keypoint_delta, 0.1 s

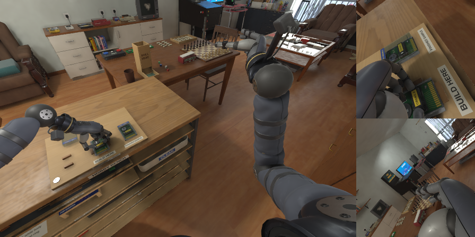R 169 140 499, -59 1 81, 80 -10 59, 96, tips 15 -12 123, 21 106 124, 4 106 125, -13 107 122, -28 104 102. L -328 508 358, 3 99 -14, -76 -7 -64, 19, tips 17 -23 106, 17 -69 108, 6 -44 67, -10 -41 60, -22 -41 55. Base. Camera 530, 0 70 72, 100 0 0

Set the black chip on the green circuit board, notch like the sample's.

R500500500 L500501500503500503496500497t500500501i500501500m500500500r500500500l500500500
